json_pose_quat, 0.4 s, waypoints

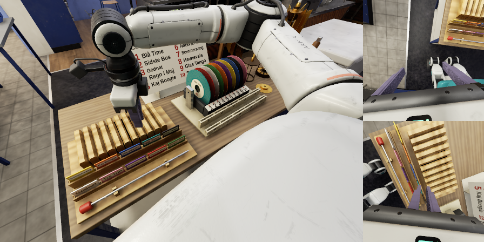R 452 -151 952, 12 -3 -99, 79 -60 11, 18. L 270 280 1062, 0 0 -100, 12 -99 0, 128. Base. Head -41 49. Camera 129 -51 1301, 50 -43 -75, -65 -76 0
{"right": {"position": [0.452, -0.151, 0.952], "rotation": [0.037, 0.893, 0.446, 0.047], "gripper": 0.018}, "left": {"position": [0.270, 0.280, 1.062], "rotation": [0.002, -0.998, -0.059, 0.000], "gripper": 0.128}, "base": [0.000, 0.000, 0.000], "head": [-0.709, 0.848]}

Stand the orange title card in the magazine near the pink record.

{"right": {"position": [0.459, -0.013, 0.922], "rotation": [0.044, 0.773, 0.632, -0.042]}, "left": {"rotation": [0.001, -0.998, -0.059, 0.000]}, "head": [-0.709, 0.846]}
